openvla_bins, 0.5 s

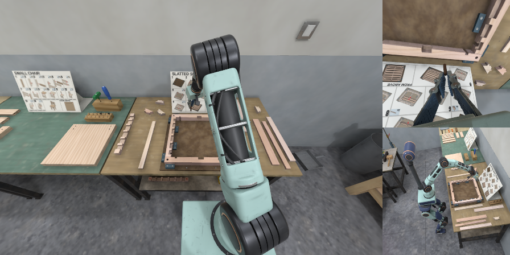R -2 -159 877, -16 30 94, -92 29 -26, 9. Base. Head 0 49. Camera 688, 0 -66 -75

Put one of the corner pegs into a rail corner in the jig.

43 142 120 128 129 129 1 128 128 128 128 128
